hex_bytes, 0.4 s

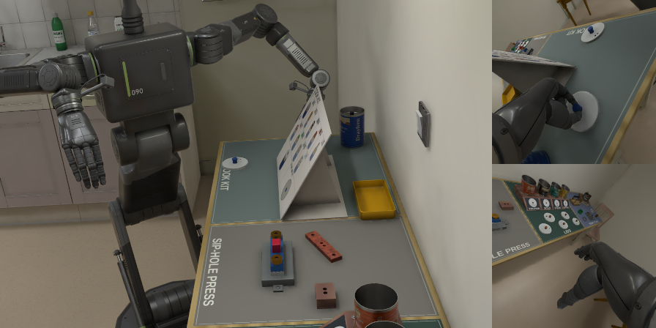R -395 589 1246, 1 100 0, 43 0 -90, 96, tips 15 -12 123, 21 106 124, 4 106 125, -13 107 122, -28 104 102. L 140 902 2029, 0 100 0, 53 0 85, 3, tips 15 -34 124, 16 -61 125, 7 -44 68, -10 -40 60, -21 -40 54. Base. Camera 925, -4 43 90, 100 8 0

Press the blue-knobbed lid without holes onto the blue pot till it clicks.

8058018008008008000008008008008008008008008008008008008008008008007F77FF6DC8068017D7FFF7FA84081A7EE7C681A8017FF7DC8017FA7F07FE7F87EF800800800
